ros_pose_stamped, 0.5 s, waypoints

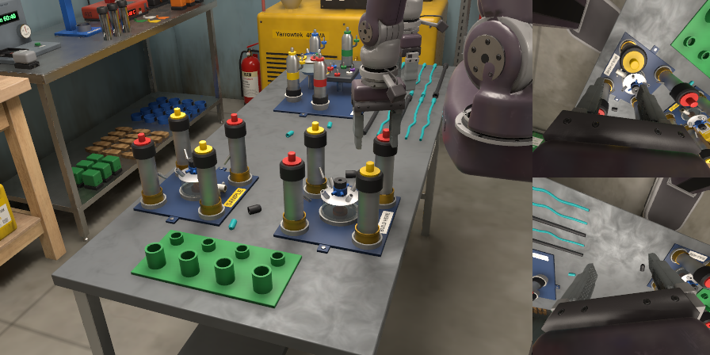R 287 -375 231, 0 0 -100, -49 87 0, 92. L 278 -6 227, 0 -1 -100, 93 37 0, 59. Base. Camera 99 947 681, 36 -80 -48, -92 -38 -6
right_pose: {position: {x: 0.2866, y: -0.3751, z: 0.2314}, orientation: {x: 0.255, y: -0.967, z: 0.001, w: 0.000}}
right_gripper: {position: 0.0916}
left_pose: {position: {x: 0.2777, y: -0.0061, z: 0.2272}, orientation: {x: 0.562, y: 0.827, z: -0.006, w: 0.005}}
left_gripper: {position: 0.0593}
base: {forward: 0.0000, left: 0.0000, turn_left: 0.000}

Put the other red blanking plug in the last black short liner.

right_pose: {position: {x: 0.2865, y: -0.3751, z: 0.2313}, orientation: {x: 0.255, y: -0.967, z: 0.002, w: 0.000}}
left_pose: {position: {x: 0.2773, y: 0.1142, z: 0.2511}, orientation: {x: 0.563, y: 0.827, z: 0.000, w: 0.003}}
left_gripper: {position: 0.0833}
base: {forward: -0.0001, left: -0.0001, turn_left: 0.000}
